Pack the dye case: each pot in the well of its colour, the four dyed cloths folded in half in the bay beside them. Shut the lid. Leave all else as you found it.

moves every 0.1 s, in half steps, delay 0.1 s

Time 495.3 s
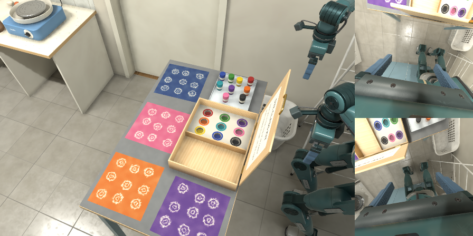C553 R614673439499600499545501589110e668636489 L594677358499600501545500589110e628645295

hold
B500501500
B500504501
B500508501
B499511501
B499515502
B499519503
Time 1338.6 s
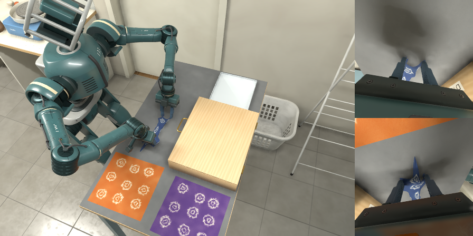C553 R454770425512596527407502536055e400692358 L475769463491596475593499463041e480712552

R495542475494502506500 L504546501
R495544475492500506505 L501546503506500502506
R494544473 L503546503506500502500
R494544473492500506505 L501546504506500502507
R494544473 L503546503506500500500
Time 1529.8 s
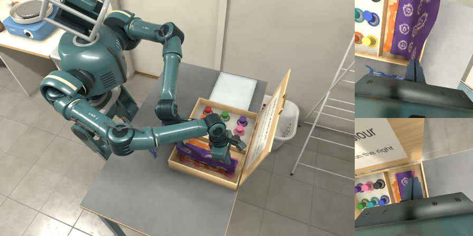C553 R539730374531594488462501408002e448676367 L493730393520598492462501408002e486656469

R498508493 L497508491
R497506495 L497506495
hold
hold
hold
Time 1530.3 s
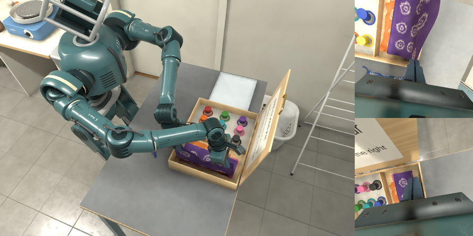C553 R539733372531594488462501408002e448677366 L492733391520598492462500408002e485658467

hold
hold
L498500499
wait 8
R500496500 L500496500
R500492500 L498492499
R498486499 L498486499
R499480497 L499480497
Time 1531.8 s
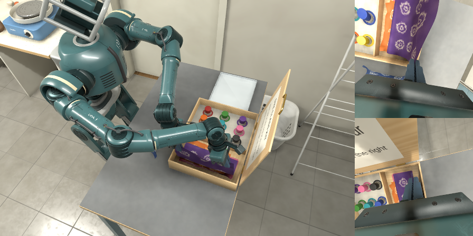C553 R539732372531594488462501408002e448677366 L492732391520598492461500408002e485657467

R499474497 L499474497
R497472497 L499470497
R497472497 L499472497
R499474497 L498474499
R498478499 L498480499
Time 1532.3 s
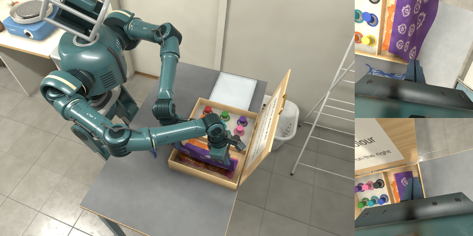C553 R538725372531594488462501408002e447674365 L491725390520598492461500408002e484654468

R498484499 L499484497
R500490500 L499488497
R501494498 L498492499
R500496500
hold
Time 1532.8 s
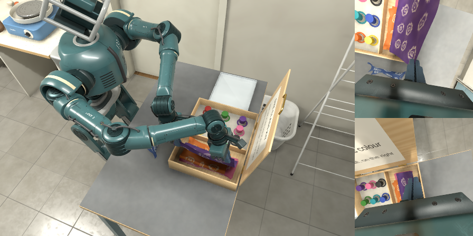C553 R538721372531594488462501408002e447672365 L490721390520598492461500408002e484652468

hold
hold
hold
hold
hold
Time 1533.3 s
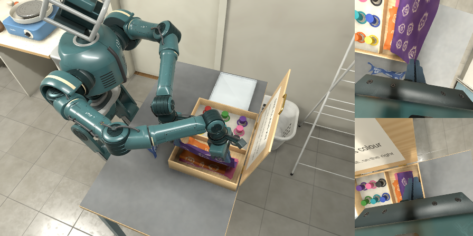C553 R538721372531594488462501408002e447672365 L490721390520598492461500408002e484652468

hold
hold
hold
hold
hold
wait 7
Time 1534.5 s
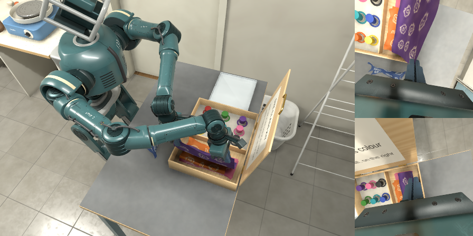C553 R538721372531594488462501408002e447672365 L490721390520598492461500408002e484652468

hold
hold
hold
hold
hold
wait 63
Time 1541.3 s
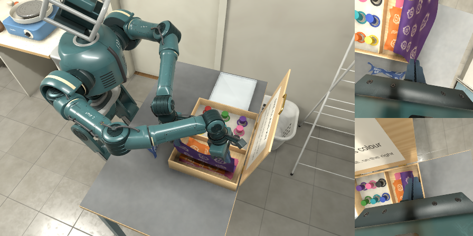C553 R538721372531594488462501408002e447672365 L490721390520598492461500408002e484652468

hold
hold
hold
hold
hold
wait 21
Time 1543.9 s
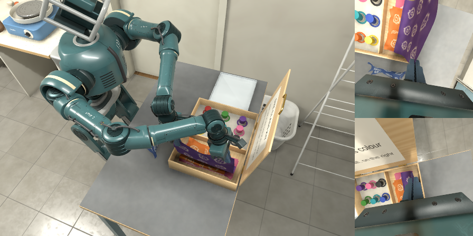C553 R538721372531594488462501408002e447672365 L490721390520598492461500408002e484652468

hold
hold
hold
hold
hold
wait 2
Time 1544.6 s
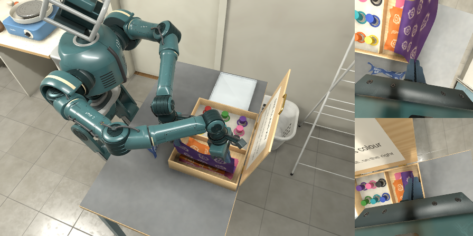C553 R538721372531594488462501408002e447672365 L490721390520598492461500408002e484652468

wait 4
R501498503 L501498503
R502498507 L504496508
R507494513 L507494513
R509490519 L507490517
R511484524 L511484524
R512480529 L511480531
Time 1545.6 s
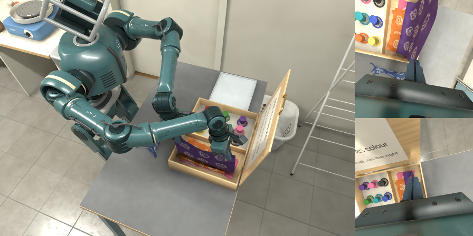C553 R539719375531594488462501408002e448671367 L492719393520598492461500408002e485651471

R513476533 L515476534
R514472536 L515472534
R515468534 L515470534
R515466534 L513468533
R515468534 L513466533
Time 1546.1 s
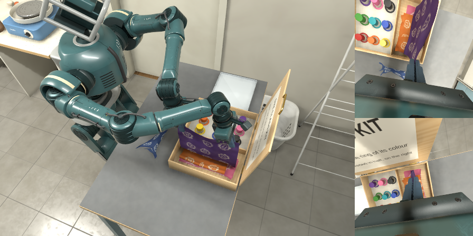C553 R543712384531594488462501408002e452668373 L495712402520598492461500408002e490645480

R515468532 L513468533
R515470534 L515472534
R515474534 L517474534
R517478534 L517478534
R515482534 L515482534
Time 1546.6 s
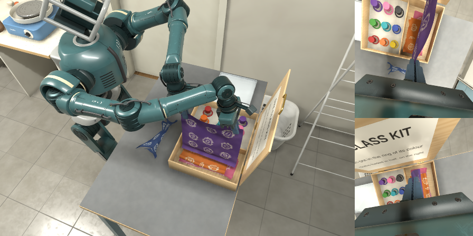C553 R547704393531594488462501408002e457664382 L499704412520598492461500408002e493640489

R513486531 L511486531
R513488527 L510488528
R509490524 L509490524
R508492521 L509492519
R507494517 L508494515
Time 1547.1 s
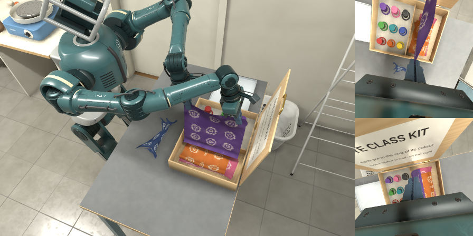C553 R550701401531594488462501408002e460662391 L502700419520598492461500408002e495637498

R505494512 L507496513
R504496508 L503498509
L501498504
R501500503
hold
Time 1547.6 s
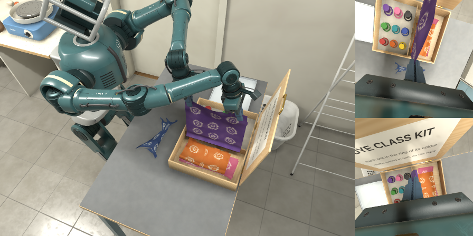C553 R551699403531594488462501408002e461661395 L503699422520598492461501408002e495637501

R500500500
hold
hold
hold
hold
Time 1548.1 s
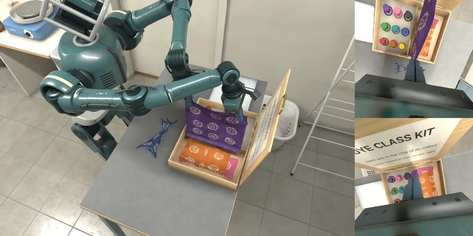C553 R551699403531594488462501408002e461661395 L503699422520598492461501408002e495637501

hold
hold
hold
R499500497 L501500498
R497500495 L499500496
R497500491 L497500491
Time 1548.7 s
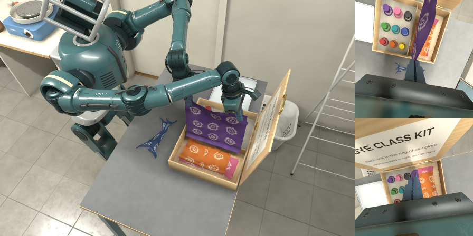C553 R550699403531594488462501408002e461661395 L503699422520598492461501408002e495637501

R494500486 L495500484
R492500479 L492500479
R490500472 L489500474
R487500467 L487500467e485500468
R484502464 L487500462e482500463
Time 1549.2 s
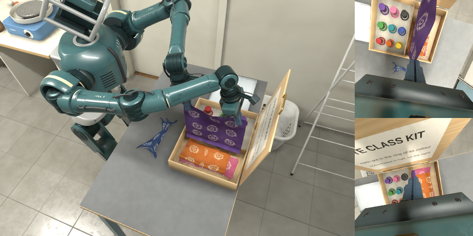C553 R549699398531594488462501408002e459661390 L501699416520598492461501408002e494638496

R483502459 L485500460
R484502457 L483502459
R485502460 L485502462
R486502464 L486502464
R487504469 L489504467
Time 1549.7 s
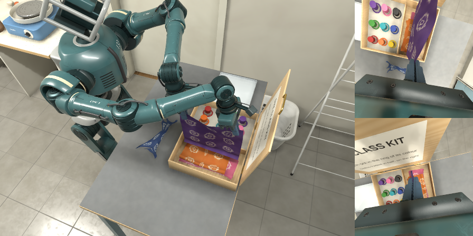C553 R544700387531594488462501408002e455662380 L497700406520598492461501408002e490639486

R489506474 L490506472
R491506476 L491506476
R491506481 L491506481
R493506483 L495504484
R495506488 L495504488
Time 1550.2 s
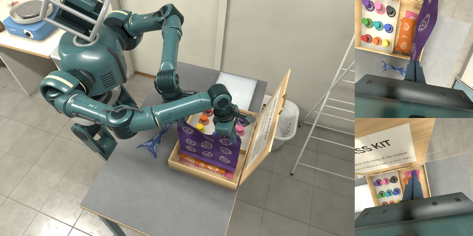C553 R542701380531594488462501408002e452662374 L495701399520598492461501408002e487642478

R497504491 L496504492
L497504495
R498504499 L501504498
R500506500 L500506500
R500512500 L500512500
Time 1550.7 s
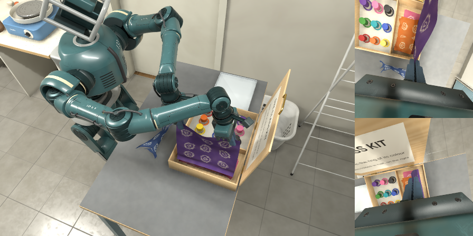C553 R541703378531594488462501408002e451663373 L494702397520598492461501408002e486643476

R500518500 L500518500
R501526503 L501524503
R504530508 L504528508
R508530515 L507532517
R509530524 L509532524
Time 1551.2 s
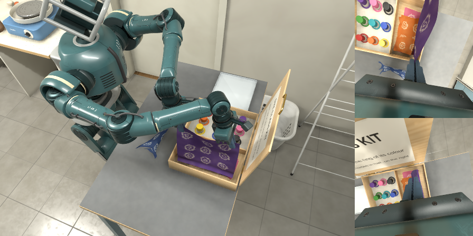C553 R542709379531594488462501408002e451666372 L495708398520598492461501408002e487645477

R510530528 L510532528
R510530528 L510530528e515500519
R511532526 L510530528e513500519
R513530527 L511528526e515502519
R513530527 L512530529e517506520
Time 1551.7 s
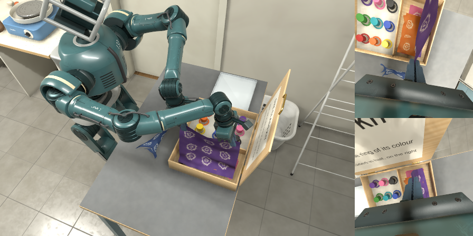C553 R544717387531594488462501408002e454669376 L498717405520598492462500408002e492645482

R512530529 L512530529e515506519
R512530529 L510532528
R512528529 L510530528502500501500
R510530528 L510530528
R510532528 L512530529
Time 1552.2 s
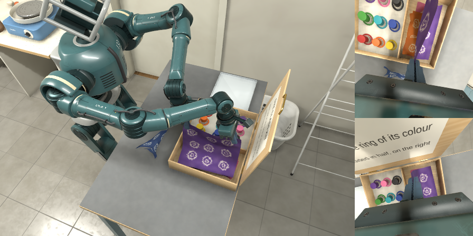C553 R548725395531594488462501408002e458673382 L501725413520598493461501408002e496647488

R513530527 L513530527
R513530527 L510530528
R511526526 L509528526
R507522523 L508524521
R507520519 L507520519
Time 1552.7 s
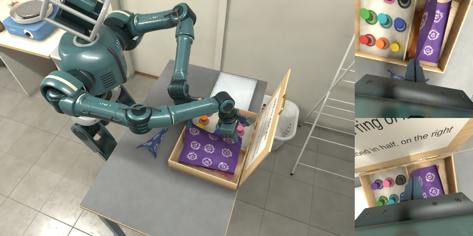C553 R551733402531594488462501408002e461678389 L503733420520598493461501408002e499650493

R506516514 L506514514
R504510508 L503508509
R503506505 L503506505
hold
hold
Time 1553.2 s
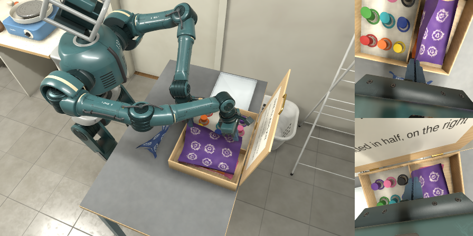C553 R552736405531594488462501408002e462680393 L505736423520598493461501408002e500651495

hold
hold
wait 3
R499502497 L499502497
R497504495 L497504495
R495508488503500499500 L495508490503500499500
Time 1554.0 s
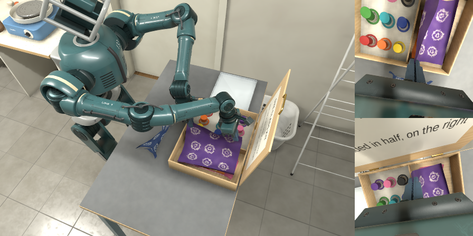C553 R552736404531594488462501408002e462680392 L505736423520598493461501408002e500651495

R493512483 L493512483
R490518478505500497500 L490518478505500497500
R489520476507500498500 L491520474506500495500
R489522474507500498500 L489522474508502496500
R489522474508500496500 L487522473507502498500
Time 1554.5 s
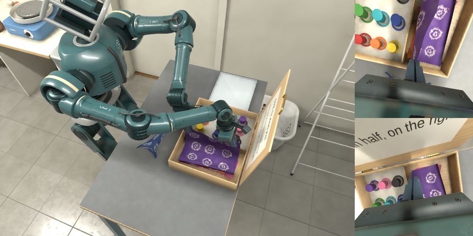C553 R549740399533594492461505408002e459682385 L502740417522597497461506408002e498654488

R487524473508500496500 L489522474505500497500
R487524473507500498500 L489524474505500497500e479516460
R489524476507500498500 L489524474506500495500e478520457
R491526476507500498500 L487524473506500495500e484534464
R489528474505500497500 L489526476505500497500e489542469
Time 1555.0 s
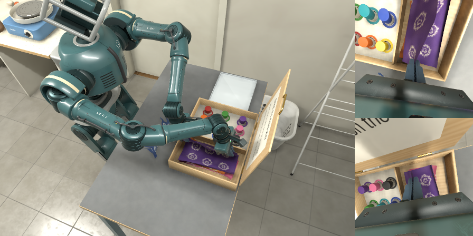C553 R546747392535594498461512409002e455686377 L500747410525597503461512409002e494659477

R491526476506500495500 L491528476507500498500e487546473
R490528478508500496500 L491526476508500496500e487552475
R490528478507500498500 L490528478506500495500e488552479
R490528478507500498500 L490528478505500497500e482548476
R490526478505500497500 L492526479505500497500e481546475
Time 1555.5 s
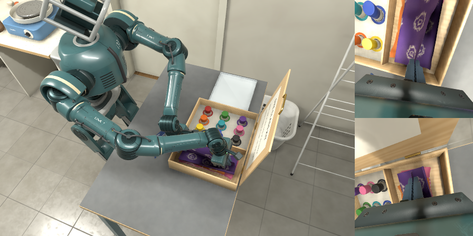C553 R544755385538593503462519409002e451690371 L497754404527596508462519409002e490672469

R491524481505500497500e493510489 L491524481506500495500e477544478
R493520483505500497500e490508491 L494522486505500497500e481536480
R496516486e492512493 L495516488503500499500e482528484
R497514491503500499500 L495514490503500499500e486522491
R497508495503500499500 L498508493e490516493
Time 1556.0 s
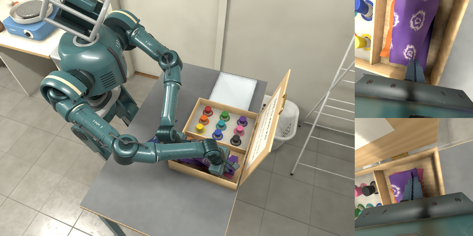C553 R542760381539592507462523410002e447694368 L495760399529595512462523410002e485683464

R497504497 L499506496e495516496
L501502498501500498500
hold
hold
hold
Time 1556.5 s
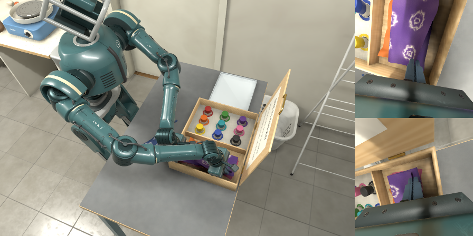C553 R542761380540591508462524410002e447695368 L495761398530595513462524411002e483686463

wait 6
R500500500502500501511 L500500500500500500511
hold
hold
hold
hold
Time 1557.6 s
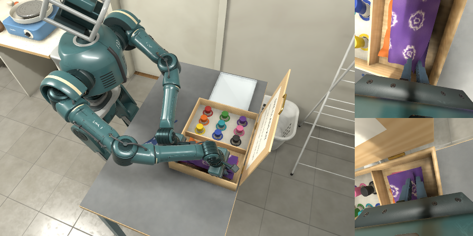C553 R542761380540591508462525411013e447695368 L495761398530595513462524411013e483686463

R499500497 L499500497
R498500493 L497500495
R497502491 L495502490e491516495
R495502488 L495502488e490532497
R495498488 L495500490500502500500e493538502
